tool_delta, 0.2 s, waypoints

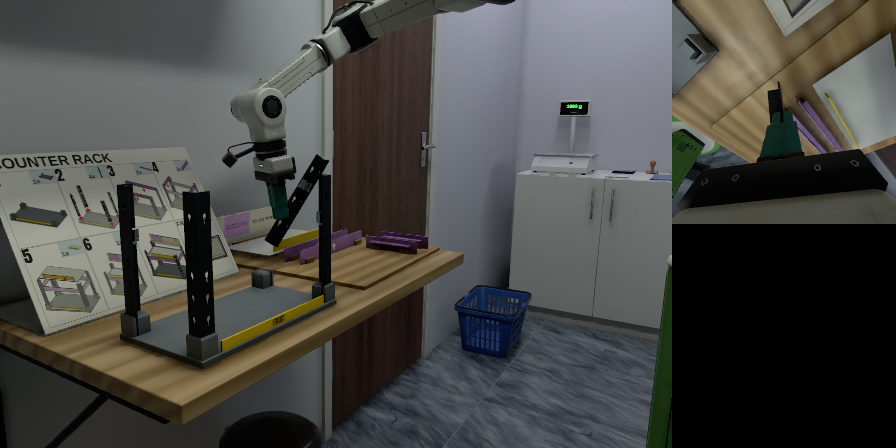R -118 189 1146, 13 99 9, -53 -1 85, 2. Base. Camera 318, 0 18 98, 100 0 0

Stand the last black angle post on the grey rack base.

R540457492496478485498 B500500500
